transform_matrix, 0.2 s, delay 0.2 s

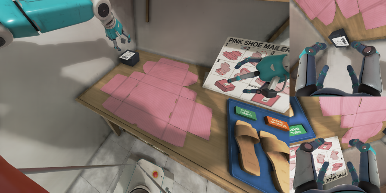R 557 -211 225, 50 23 -84, 67 51 54, 83, tips 0 -51 124, 45 0 125, 0 45 125, -45 0 125. L 632 373 250, 62 13 -77, -76 -16 -64, 83, tips 0 51 124, 45 0 124, 0 -45 125, -45 0 124. Base. Head 22 51. Camera 146 29 471, 58 24 -78, 38 -93 0
right matrix: -0.550 0.668 0.501 0.557 0.828 0.514 0.225 -0.211 -0.107 0.539 -0.836 0.225; gripper: 0.083; thumb: 0.000 -0.051 0.124; index: 0.045 0.000 0.125; middle: 0.000 0.045 0.125; ring: -0.045 0.000 0.125
left matrix: 0.206 -0.755 0.622 0.632 -0.978 -0.159 0.131 0.373 0.000 -0.636 -0.772 0.250; gripper: 0.083; thumb: 0.000 0.051 0.124; index: 0.045 0.000 0.124; middle: 0.000 -0.045 0.125; ring: -0.045 0.000 0.124
base: 0.000 0.000 0.000
head: 0.389 0.894

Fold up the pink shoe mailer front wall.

right matrix: -0.227 0.693 0.684 0.619 0.974 0.167 0.154 -0.151 -0.008 0.701 -0.713 0.251; gripper: 0.105; thumb: 0.000 -0.060 0.123; index: 0.059 0.000 0.124; middle: 0.000 0.059 0.124; ring: -0.059 0.000 0.124
left matrix: 0.205 -0.697 0.687 0.678 -0.979 -0.147 0.142 0.393 0.002 -0.702 -0.712 0.251; gripper: 0.106; thumb: 0.000 0.059 0.123; index: 0.059 0.000 0.123; middle: 0.000 -0.059 0.123; ring: -0.059 0.000 0.123
head: 0.386 0.894
